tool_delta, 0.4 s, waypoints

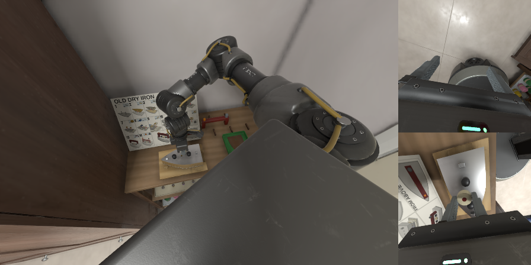R -79 606 327, 0 100 0, 21 0 -98, 33. L -276 1039 -444, 0 100 0, -32 0 95, 110. Base. Head -40 55. Camera 1525, 0 82 57, 100 0 0

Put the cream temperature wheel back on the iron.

R489507525500500501488 L500500499500500500500 B500500500
